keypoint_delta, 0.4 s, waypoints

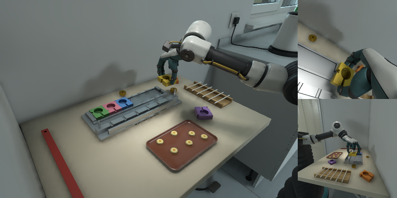R 80 331 699, -4 100 5, -53 -7 85, 52, tips 15 11 124, 23 78 125, 6 79 125, -10 43 56, -22 41 51. Base. Camera 425, 1 53 85, 100 -2 0

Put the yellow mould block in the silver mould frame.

R496502500493498511507500488t501523496i499488498m500489497r500500500l501499501 B548517555
